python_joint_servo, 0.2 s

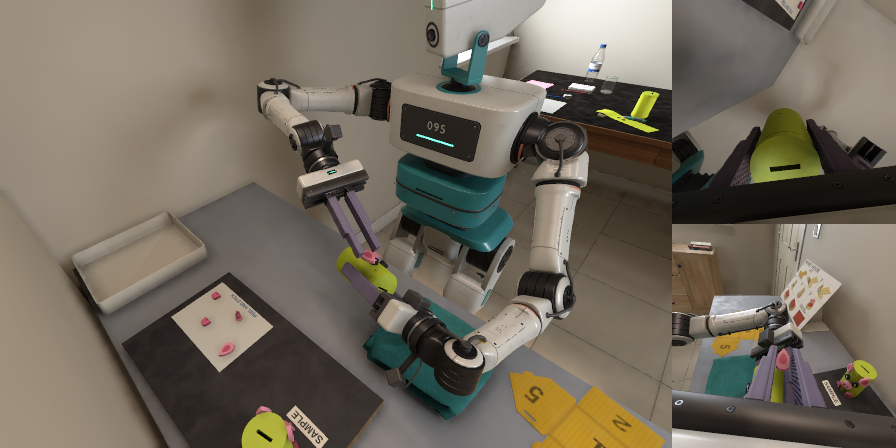R joints 100 35 -92 106 -79 29 -3, 503 89 300, 28 84 -46, 95 -32 0, 22. L joints 42 21 -18 70 -67 97 60, 486 62 194, -25 -96 -14, 65 -27 71, 69. Torso joints 321. Base. Camera 848 382 715, -54 -57 -62, -70 71 -5
right.servo_j([1.742, 0.617, -1.608, 1.844, -1.376, 0.500, -0.045])
right.gripper.move(0.022)
left.servo_j([0.736, 0.366, -0.319, 1.218, -1.172, 1.699, 1.046])
left.gripper.move(0.069)
torso.move(0.321)
base.move(0.000, 0.000, 0.000)

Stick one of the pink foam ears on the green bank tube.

right.servo_j([1.712, 0.593, -1.609, 1.837, -1.325, 0.483, -0.140])
right.gripper.move(0.020)
left.servo_j([0.734, 0.366, -0.320, 1.216, -1.174, 1.699, 1.042])
left.gripper.move(0.065)
torso.move(0.323)
